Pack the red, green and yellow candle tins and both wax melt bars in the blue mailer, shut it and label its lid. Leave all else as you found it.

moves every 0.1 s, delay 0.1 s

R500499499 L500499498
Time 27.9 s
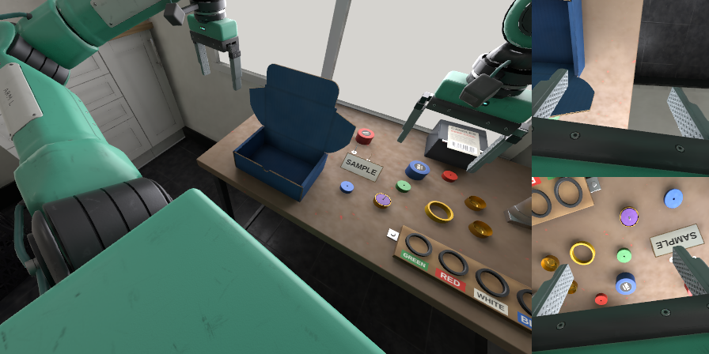C550 R579570320500600500425500566110e630528243 L471564381500600500425500566110e390540347 E542550

R500498499 L500497499
R500494498e500496501 L500494499e501494501
R500489498e500491501 L500489498e501489500
R500485498e500486501 L500485498e500484500
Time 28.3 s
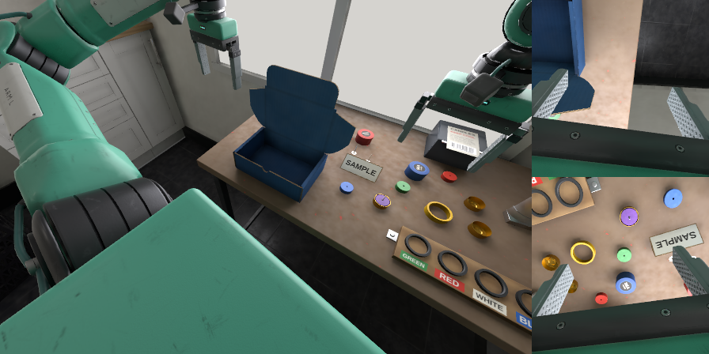C551 R579570320500600500425500566110e630529243 L471564381500600500425500566110e390541347 E542550

R500482498e500483501 L500481498e501481500
R500477499e499479501 L500476499e501477501
R500473499e499477501 L500473499e502475501
R500472499e499477501 L500472498e502475501
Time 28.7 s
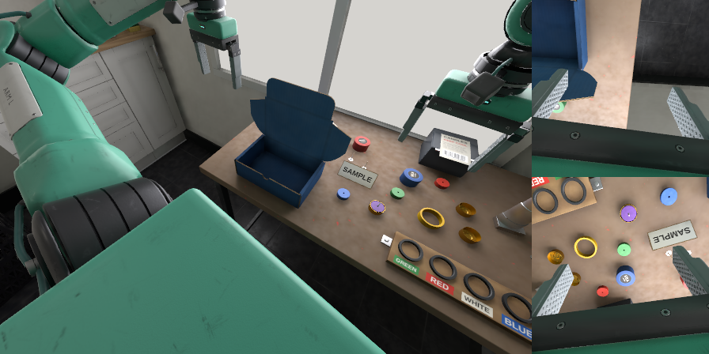C551 R579569320500600500425500566110e630529243 L471563381500600500425500566110e390541347 E542550

R500476498e499479501 L500476498e501477500
R500480498e500481501 L500480498e501479500
R500481498e500482501 L500480498e501479501
R500479499e500481502 L500478499e501478501
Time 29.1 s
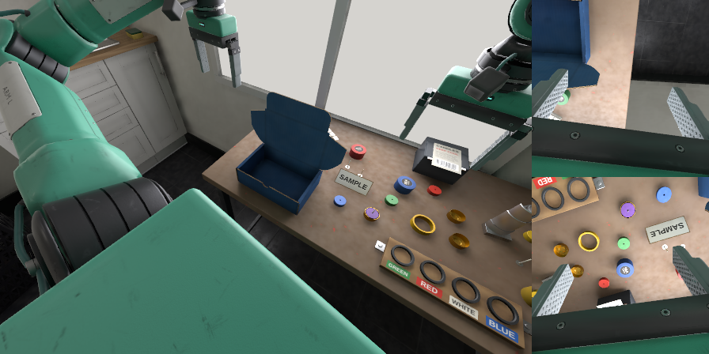C550 R579568320500600500425500566110e629529243 L471563381500600500425500566110e390541347 E542550

R500477499e499479502 L500476499e501476501
R500477498e499479501 L500477498e501477500
R500480498e500481501 L500480498e501479500
R500480498e500481501 L500479498e501479501
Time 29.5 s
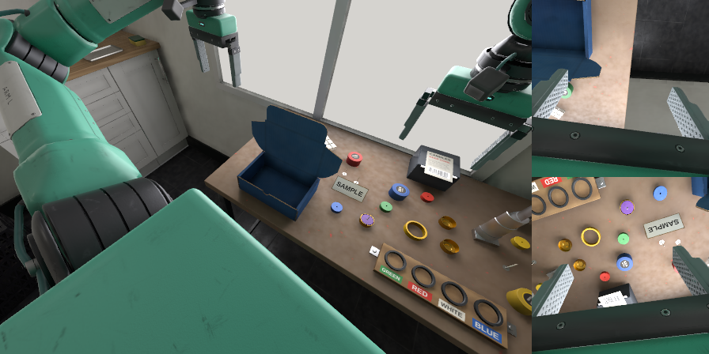C550 R579568320500600500425500566110e629528243 L471562381500600500425500566110e390540347 E542550

R500478499e500480501 L500478498e501477501
R500477499e499479501 L500477498e501476501
R500478498e499480501 L500478498e501477501
R500479498e500481501 L500478499e501479501
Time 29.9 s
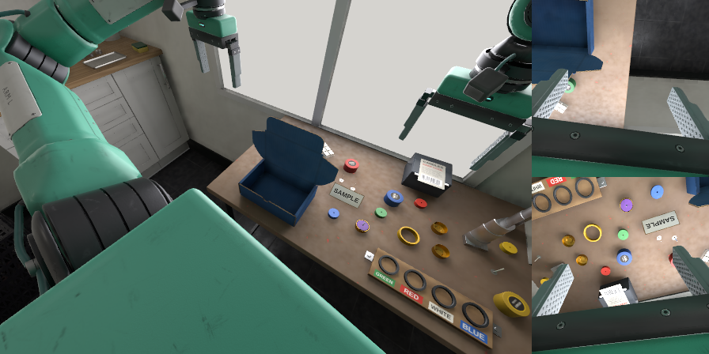C550 R579568320500600500425500566110e629529243 L471562381500600500425500566110e390541347 E542550

R500479498e500480501 L500478499e501478501
R500477498e499478501 L500477498e501476501
R500478498e499479501 L500478498e501477500
R500480498e499482502 L500479498e501479501
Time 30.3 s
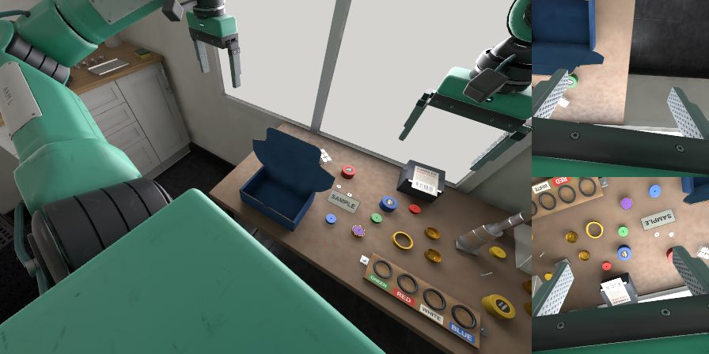C551 R579568320500600500425500566110e629529242 L471563381500600500425500566110e390541347 E542550

R500479499e500482502 L500478498e501478501
R500477499e499479502 L500477498e501476501
R500477498e499479501 L500477498e501476501
R500480498e500481501 L500480498e501479501
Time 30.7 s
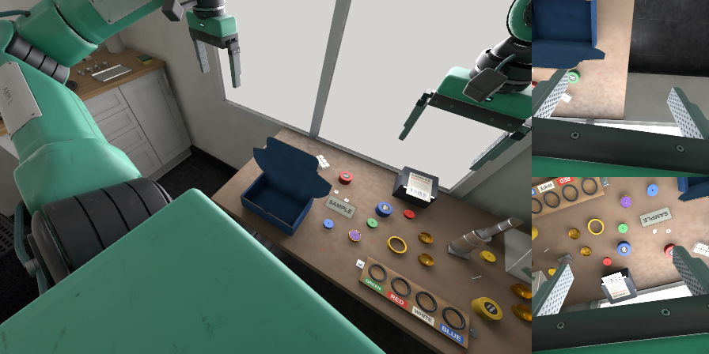C551 R579568320500600500425500566110e629529242 L471563381500600500425500566110e390541347 E542550

R500484498e500482501 L500483498e500480501
R500489498e500487501 L500488498e500485500
R500493498e500494501 L500493499
hold
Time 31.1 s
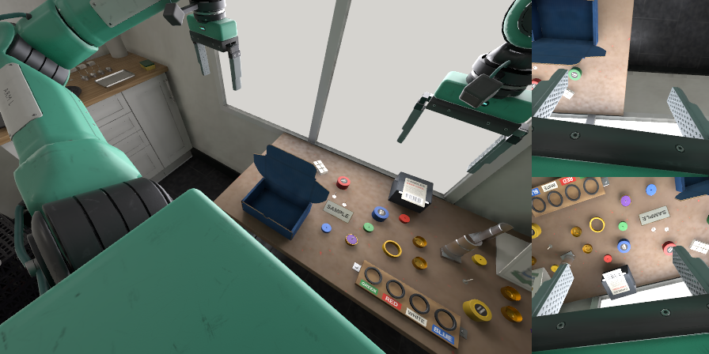C550 R579570320500600500425500566110e630529242 L471564381500600500425500566110e390541347 E542550

hold
hold
hold
B500501501
B500505510
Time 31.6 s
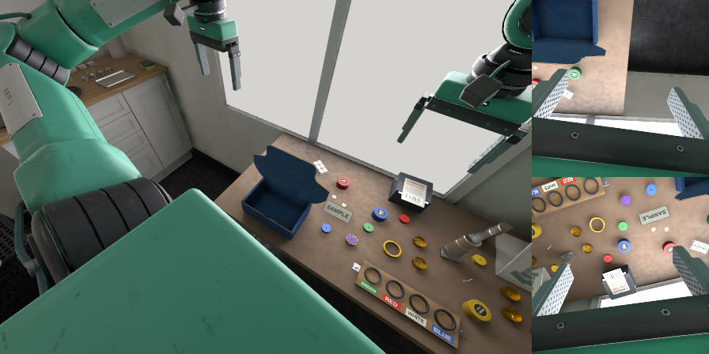C551 R579570320500600500425500566110e630528242 L471564381500600500425500566110e390540347 E542550

R500499499 L500499498 B500513526
B500521543
B500528555
B500531562
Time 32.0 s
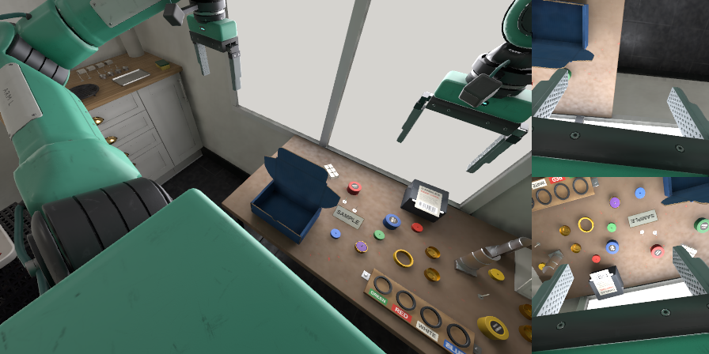C550 R579570320500600500425499566110e628528244 L471564381500600500425500566110e388540348 E542550

B500530561
B499526554
B499520541
B500511523
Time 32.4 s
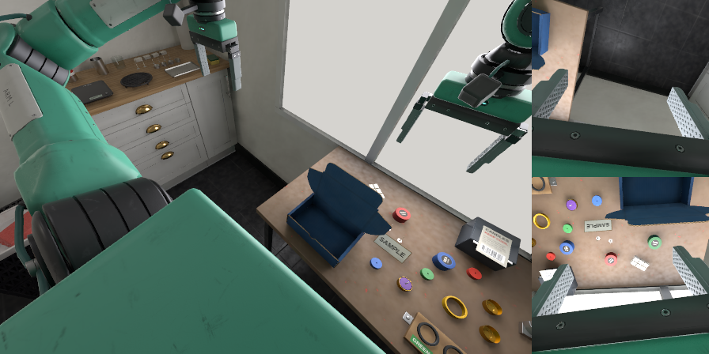C551 R579570320501600500425501566110e631528241 L471565381501600500425501566110e391540345 E542550

hold
hold
hold
hold
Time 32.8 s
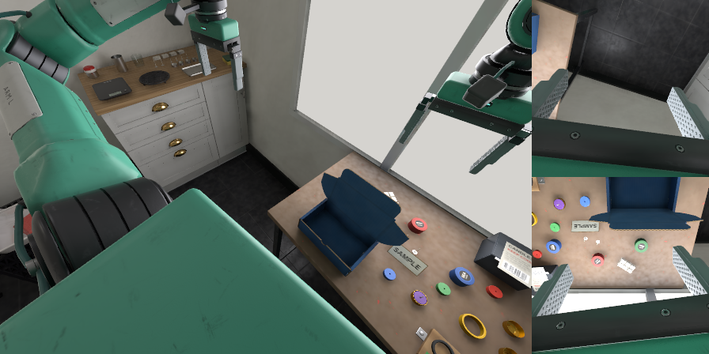C551 R580570320500600500425500566110e630529242 L472564381500600500425500567110e390540347 E542550

hold
hold
hold
hold
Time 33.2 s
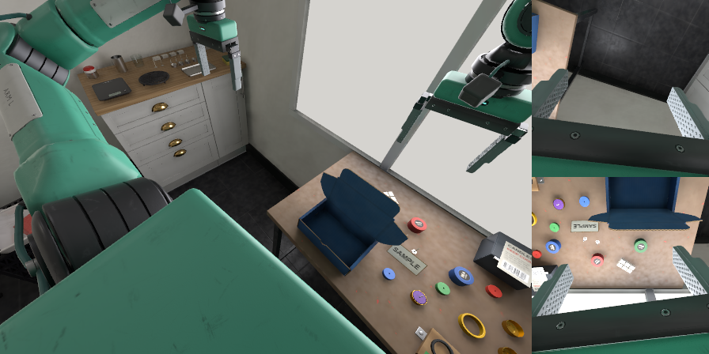C551 R579570320500600500425500566110e630528242 L471564381501600500425501566110e390541347 E542550

E498500
E483501
R498499499 E454501
E419502
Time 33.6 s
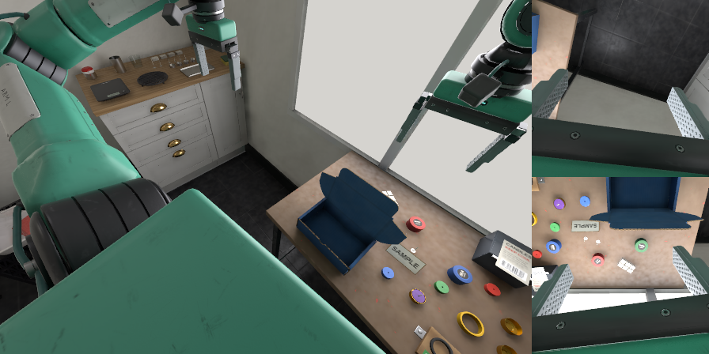C551 R578570321500600500424500565110e629528245 L469564381500600500424500565110e388540345 E541550

E389503
E370504
L501499498 E365505
E375504
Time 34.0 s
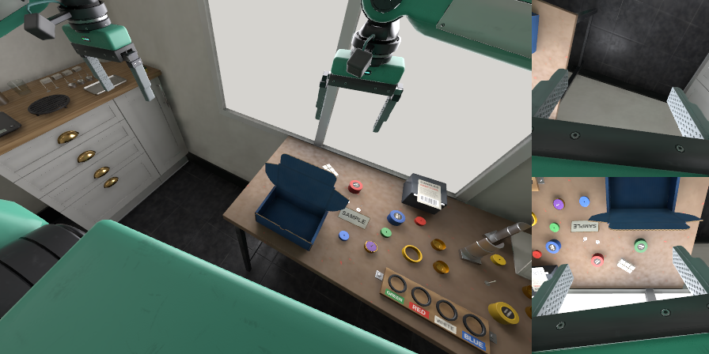C551 R535570345500600500405500530110e613528295 L411564356500600500405500530110e351540291 E517551

E400503
E436502
hold
hold
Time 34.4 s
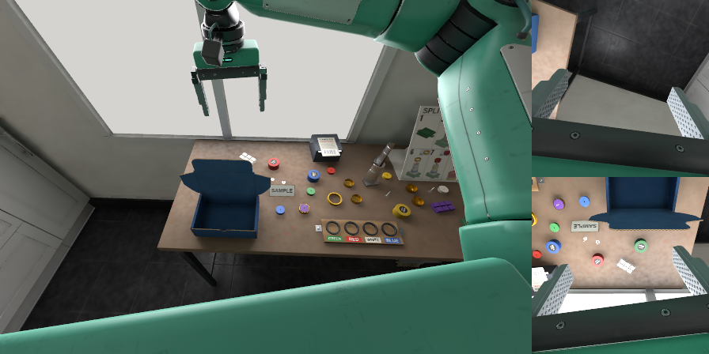C552 R479569349500600500401500483110e571528339 L364564303500600500401500483110e340540218 E490552

hold
hold
hold
hold
R504507504501500500500 L506504504501503499500
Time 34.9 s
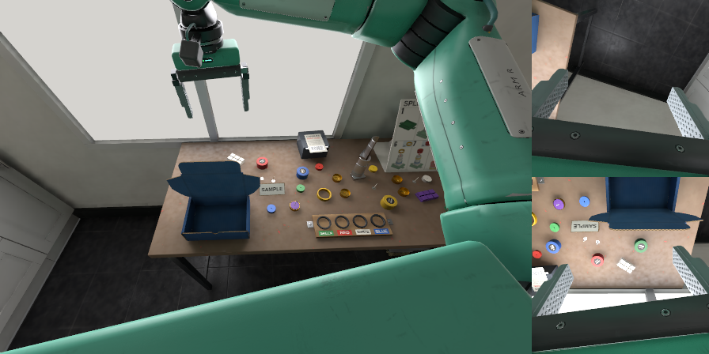C552 R474569348500600500402500479110e566528342 L361564297500600500402500479110e340540211 E488552

R507518510502500501494 L512511511502506499496e499500508
R510531517503500501500 L521519520503511498500e499500516
R512541523504500501490 L527526527503515497497e499499521
R514546526505500501500 L530530531504517497500
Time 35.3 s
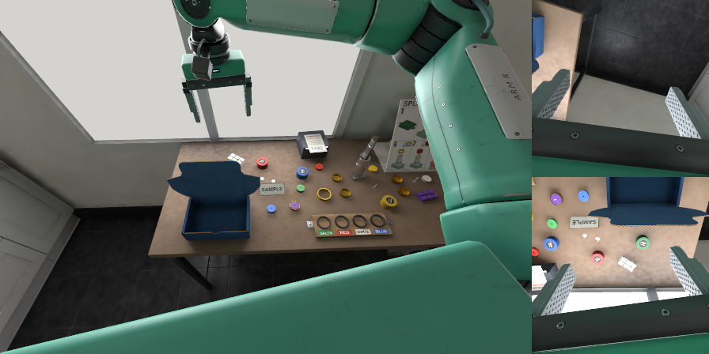C552 R476577352499600503402500479104e569532344 L365569302502600503401503488106e340540214 E488552

R514547525506500501496 L531531531505517497500
R514547525506500501500e511524503 L531531531505517496500
R513547525506500502496e511523502 L531531531505518496495
R513547526505500502500e511523501 L530529531505518496500
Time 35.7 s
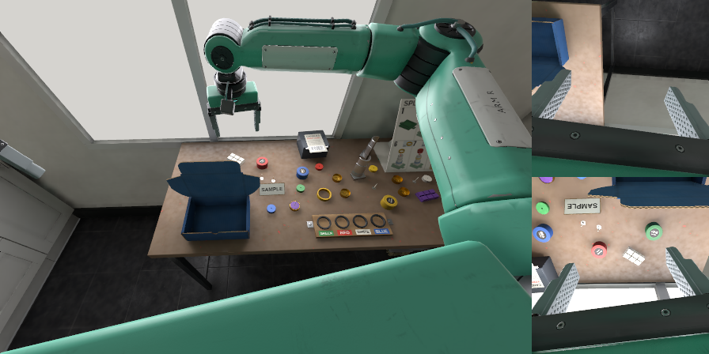C552 R481598363498599511402501479096e575542345 L378583315508599507401507514103e340537224 E488552

R514549527505500501496 L530529531505518496497
R514547527506500501500 L528528530506517496500
R514546526506500502495 L528527530506517496500
R514546525506500502500 L528528531505517496500
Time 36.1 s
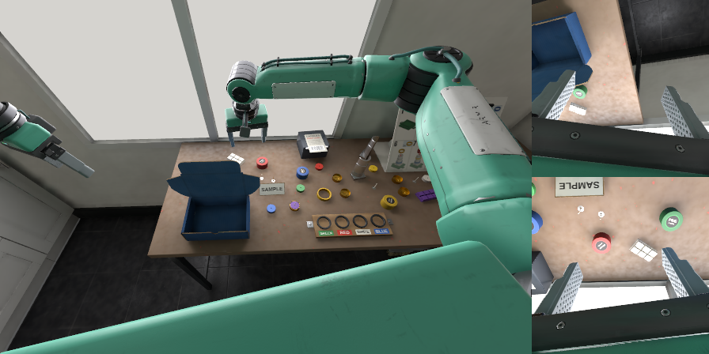C552 R486618375497598518402501479088e579553345 L390596329516598510409511540095e342534238 E488552

R514547526506500501496e503523499 L529529533504516497495e513499545
R514548526505500501500e500522499 L530530535504515497500e515502546
R513547526505500502496e499524498 L529529536505516497500e517506546
R513545525506500502500e499526498 L529529535505517497500
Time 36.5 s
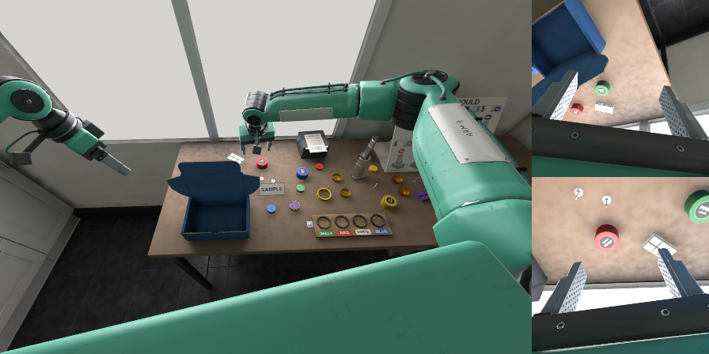C552 R492639387495596526402500479079e581563344 L402609343524597511422512561090e347535256 E488552

R512541522505500501500e496524498 L529528535505517497495
R509531517504500501500 L529529534505517496500
R506519511503500501500 L528530533505516496500
R503509504 L529532531505516497500
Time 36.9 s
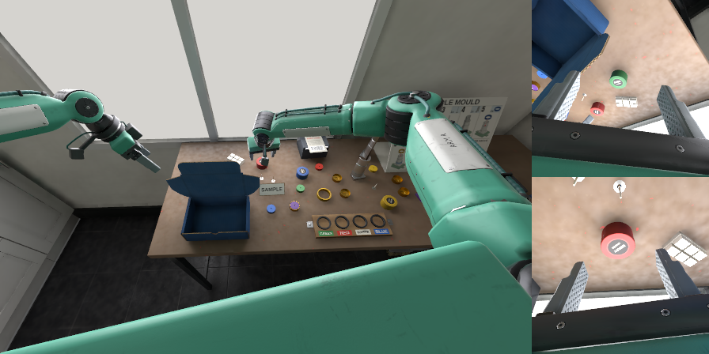C552 R496657396493595532402500479075e580572343 L414622358531594510441512580085e355541274 E488552

L530532530506517497495
L530533528505517497500e528532535
Re498503500 L528533525505517496497e529531532
L528533523505517496500
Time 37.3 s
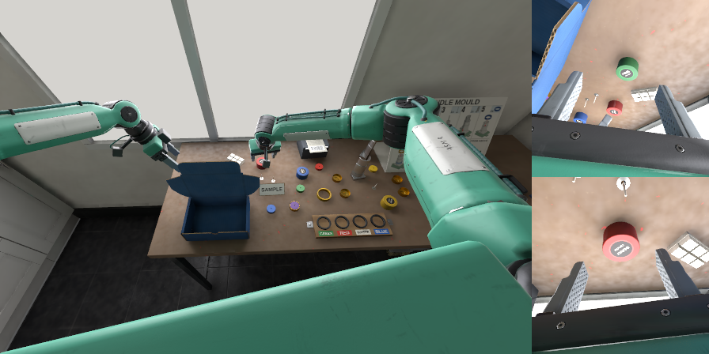C552 R497659398493594533402500479075e580574343 L427637371538592507463509592080e365554289 E488552

L529533522506517497500
L528533520505516497500
L526531518505515497497
L519523512504511498500e529524516
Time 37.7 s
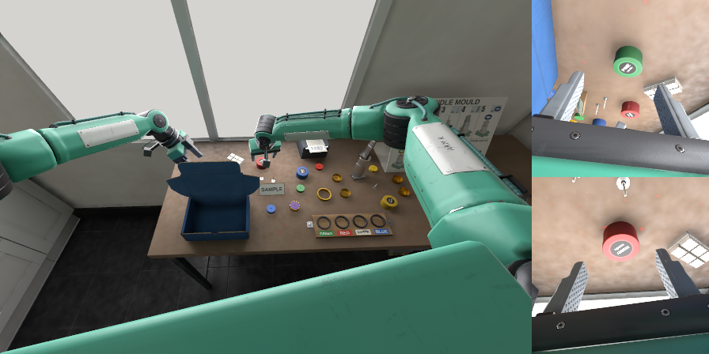C552 R497659398493594533402500479075e580574343 L439652381545589502488504599077e378568300 E488552

L513515507503508499500e523515513
L506506503
hold
hold
